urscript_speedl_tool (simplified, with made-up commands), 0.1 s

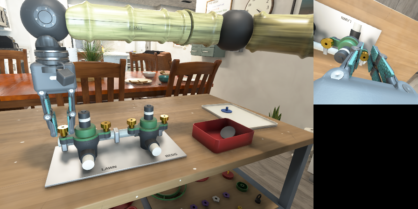R -222 186 390, 0 100 0, -89 0 -45, 23. Camera 1105, 1 31 95, 100 -4 0

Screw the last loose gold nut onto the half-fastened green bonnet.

speedl(in_tool([-0.002, 0.029, 0.001, 0.00, 0.00, 1.93]), a=5)
rq_move(211)
